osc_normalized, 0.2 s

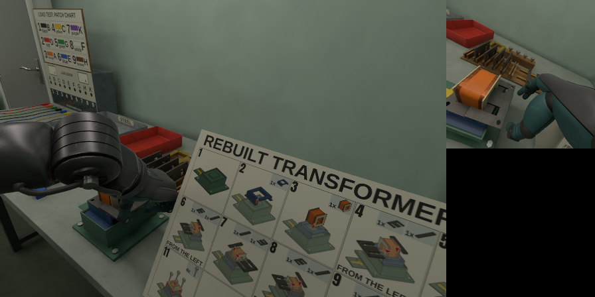R 651 -260 84, 0 25 -97, 99 -11 -3, 60, tips 15 10 122, 24 85 123, 7 86 123, -9 31 79, -18 32 70. Base. Camera 416 -563 402, 79 45 -42, 53 -84 8

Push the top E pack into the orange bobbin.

[0.002, 0.037, 0.000, -0.016, -0.002, -0.012, -0.30, 0.000, 0.000, 0.000, 0.000, 0.000, 0.000, 0.000, 0.000, 0.000, 0.000, 0.000, 0.000, 0.000, 0.000, 0.000, 0.000, 0.000, 0.000]
